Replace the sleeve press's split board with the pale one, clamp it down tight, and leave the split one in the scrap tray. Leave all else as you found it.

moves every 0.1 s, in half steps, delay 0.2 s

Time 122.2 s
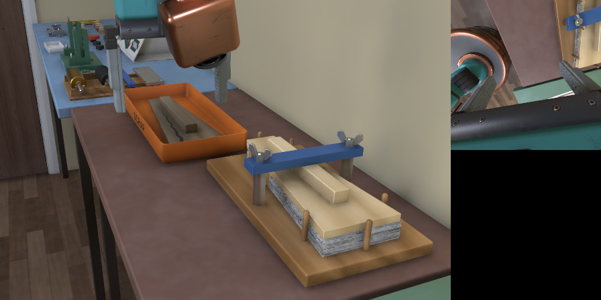C523 R485546395500600500595500530110

hold
hold
hold
hold
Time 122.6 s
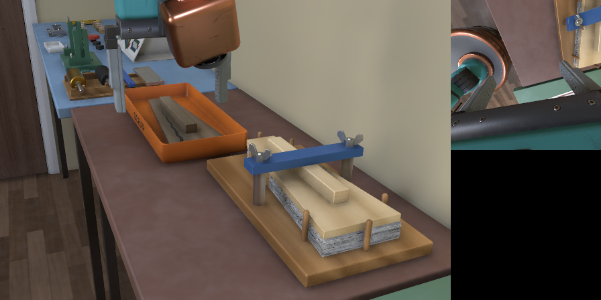C523 R485546395500600500595500530110

hold
hold
hold
hold
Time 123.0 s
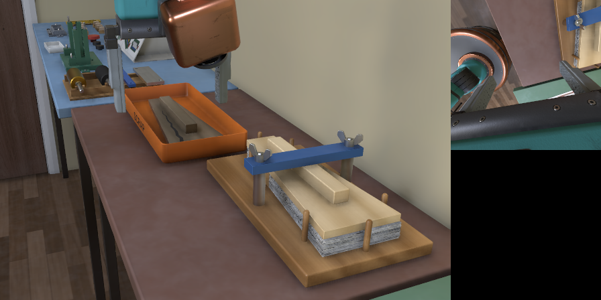C523 R485546395500600500595500530110

done
